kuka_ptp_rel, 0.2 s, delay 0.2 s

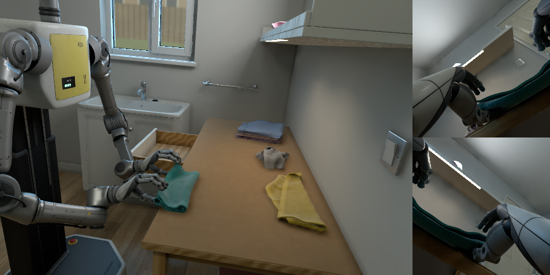R joints 5 29 -61 82 -107 -73 133, 500 -127 845, 96 0 -26, 26 0 96, 47, tips 13 19 134, 25 83 135, 6 83 135, -11 83 131. L joints 3 21 -56 80 -114 -69 132, 498 79 845, 97 0 -26, -26 0 -97, 48, tips 13 -19 134, 25 -83 136, 6 -83 136, -11 -84 131. Torso joints 798. Base. Camera 735 -962 1363, -10 94 -33, 99 14 8

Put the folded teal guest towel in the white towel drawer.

R: PTP_REL {A1 0.11, A2 -0.06, A3 -0.14, A4 -0.52, A5 -0.18, A6 -0.16, A7 0.73}
R: GRIP(37.4)
R: SET_thumb({thumb_x 0.5, thumb_y 1.5, thumb_z 0.0})
R: SET_index({index_x 0.0, index_y -1.6, index_z 0.0})
R: SET_middle({middle_x 0.0, middle_y -2.0, middle_z 0.0})
R: SET_ring({ring_x 0.0, ring_y -2.8, ring_z 0.0})
L: PTP_REL {A1 0.06, A2 -0.08, A3 -0.05, A4 -0.44, A5 -0.10, A6 -0.18, A7 0.32}
L: GRIP(36.4)
L: SET_thumb({thumb_x 0.5, thumb_y -1.7, thumb_z 0.0})
L: SET_index({index_x 0.0, index_y 1.5, index_z 0.0})
L: SET_middle({middle_x 0.0, middle_y 1.7, middle_z 0.4})
L: SET_ring({ring_x 0.0, ring_y 2.8, ring_z 0.0})
